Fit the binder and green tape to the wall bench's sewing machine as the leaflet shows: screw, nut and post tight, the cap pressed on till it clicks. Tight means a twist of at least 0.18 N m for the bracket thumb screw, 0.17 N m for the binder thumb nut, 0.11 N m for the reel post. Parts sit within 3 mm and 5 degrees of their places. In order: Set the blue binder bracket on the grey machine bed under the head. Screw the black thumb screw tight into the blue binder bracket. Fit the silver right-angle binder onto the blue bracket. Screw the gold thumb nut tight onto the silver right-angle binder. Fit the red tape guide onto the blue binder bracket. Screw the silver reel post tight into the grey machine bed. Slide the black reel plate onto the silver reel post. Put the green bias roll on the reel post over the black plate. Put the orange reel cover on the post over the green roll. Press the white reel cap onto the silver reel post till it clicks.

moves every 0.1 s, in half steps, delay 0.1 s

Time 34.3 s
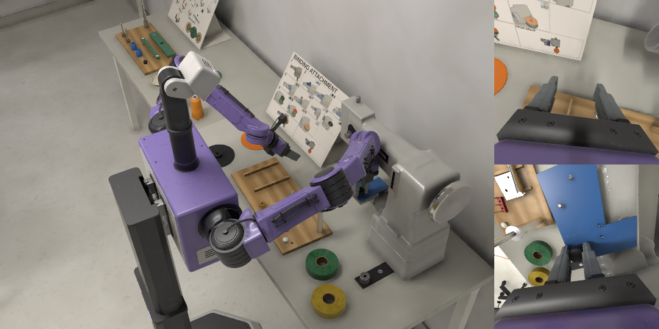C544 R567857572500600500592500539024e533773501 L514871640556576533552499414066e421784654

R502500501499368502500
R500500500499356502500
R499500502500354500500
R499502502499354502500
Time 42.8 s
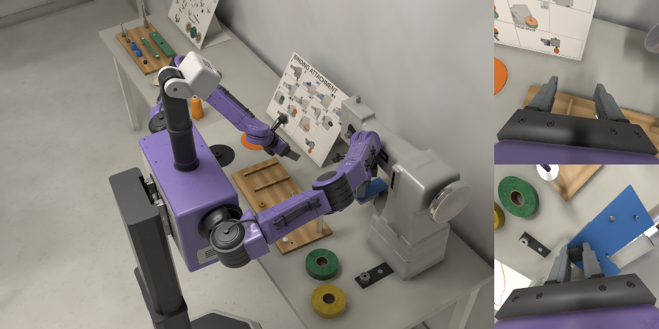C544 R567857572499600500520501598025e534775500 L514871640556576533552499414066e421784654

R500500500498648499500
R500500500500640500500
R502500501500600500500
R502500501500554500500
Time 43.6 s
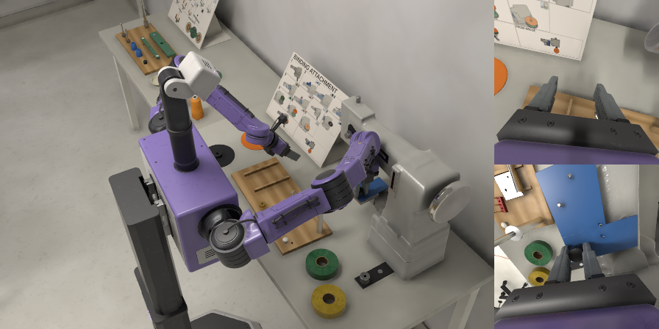C544 R567857572499600499593501538025e534774500 L514871639556576533552499414066e421784654

R502500501500452500510
R502500501500404500500
R502500501500366500500
R500500500500356500500
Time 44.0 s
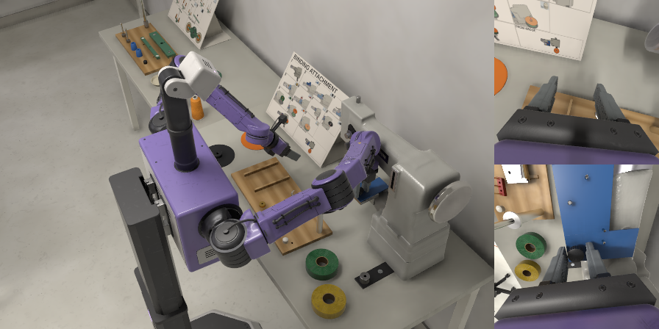C544 R567857572500600499577501564035e534774500 L514871640556576533552499414066e421784654

R500498500499352502500
R499500502499352502500e497500505
R499500502499352502500
R500500500499360502500
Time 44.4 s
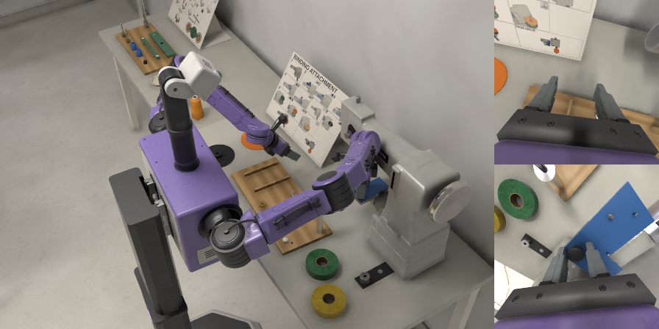C544 R567857572500600500503500600035e534775500 L514871640556576533552499414066e421784654

R498500499499400502500
R499500497500446500500
hold
R500500500
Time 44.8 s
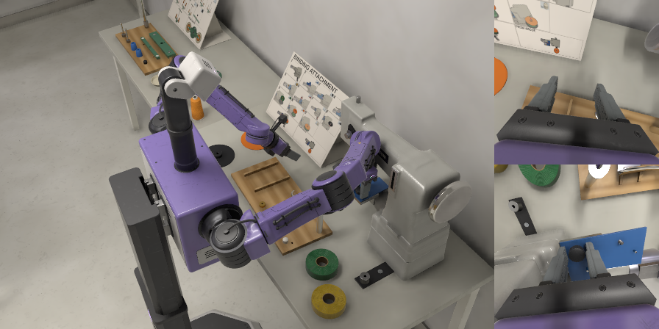C544 R567857572500600499451500587035e534775500 L514871640556576533552499414066e421785654

hold
R500498500500500500500
hold
hold
R500500500500546500466
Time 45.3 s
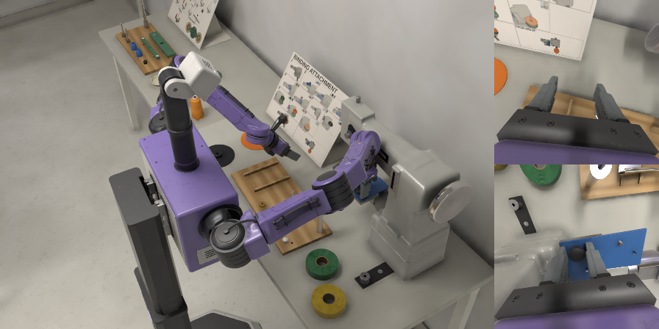C544 R567857572500600499450500587035e534775500 L514871640556576533552499414066e421785654

R500500500500594500500
R501500498500632500500
R501500498500644500500
R503500499498646499500
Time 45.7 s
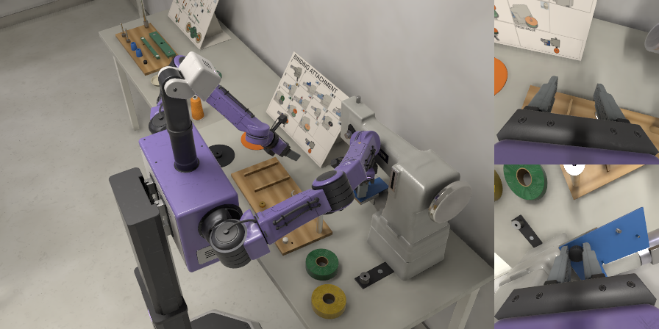C544 R567857572499600500488500599025e534775500 L514871640556576533552499414066e421785654

R502500501498648499500
R502500501498648499500e493490506
R502500501498640499500
R502500501500600500500
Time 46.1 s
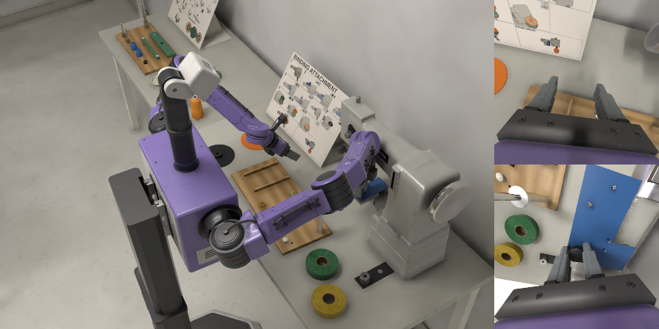C544 R567857572500600500567500575025e534775500 L514871639556576533552499414066e421785654

R502500501500554500500
hold
hold
hold
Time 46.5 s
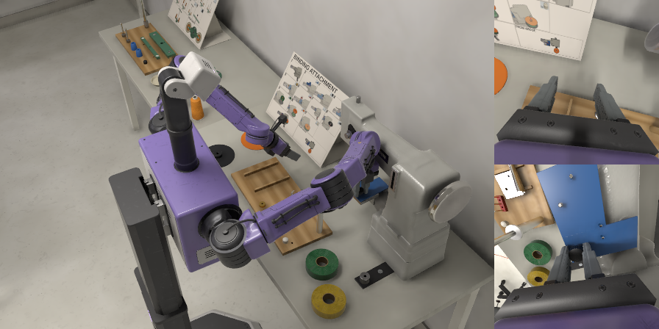C544 R567857572499600500592501539025e534774501 L514871639556576533552499414066e421784654

hold
R500500500500500500500
hold
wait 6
R502500501500452500510
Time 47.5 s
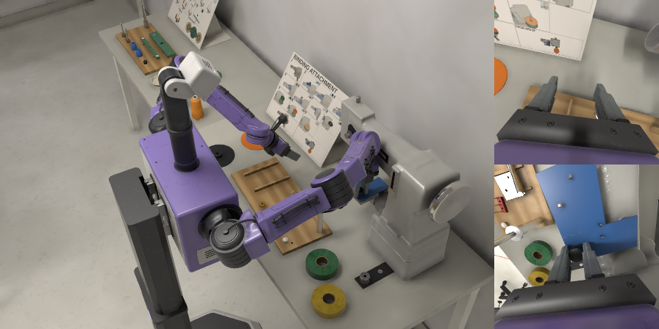C544 R567857572499600500592501538025e534774501 L514871640556576533552499414066e421784654

R502500501500404500500
R502500501500368500500
R500500500500358500500
R500500500500354500500
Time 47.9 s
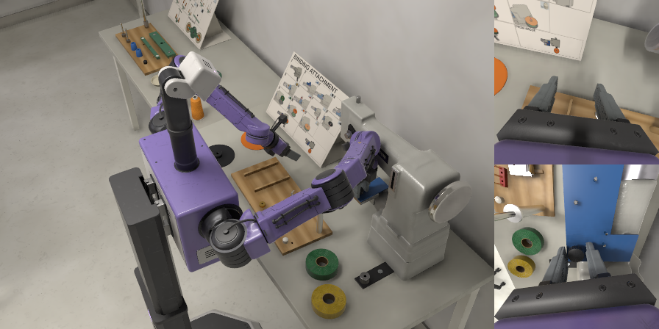C544 R567857572500600499569501572035e534774500 L514871640556576533552499414066e421784654

R500502500499354502500
R500502500499352502500
R500500500499360502500
R500500500500400500500
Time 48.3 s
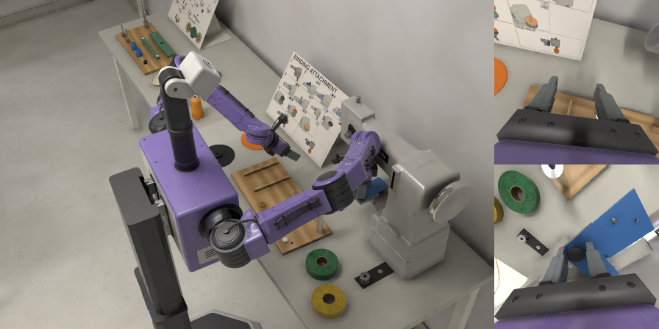C544 R567857572500600500493500600035e534775500 L514871640556576533552499414066e421784654

R500500500500446500500
hold
hold
hold
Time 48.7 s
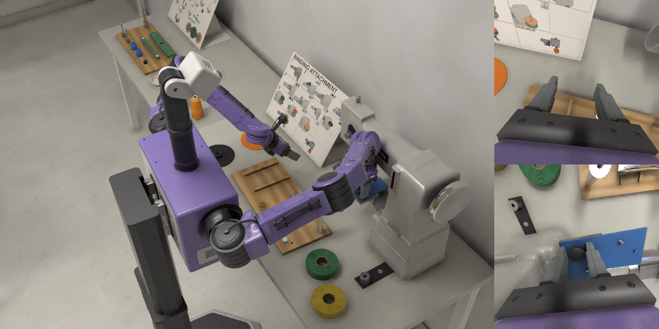C544 R567857572500600499451500587035e535776500 L514871640556576533552499414066e421784654

hold
R499500497500548500465
R499500497500594500500e497490503
R501500498500632500500
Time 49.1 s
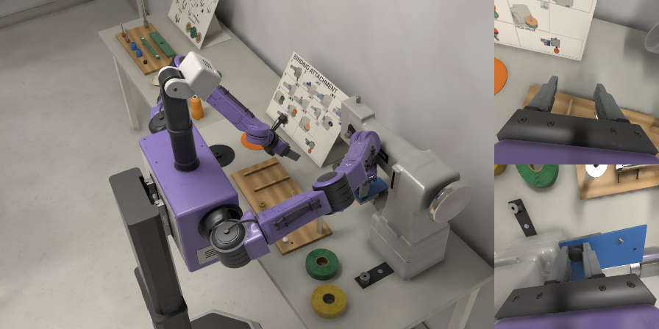C544 R567857572500600499461500592025e535776500 L514871640556576533552499414066e421784654

R500500500500642500500
R500500500500646500500
R500500500498646499500
R500500500498648499500
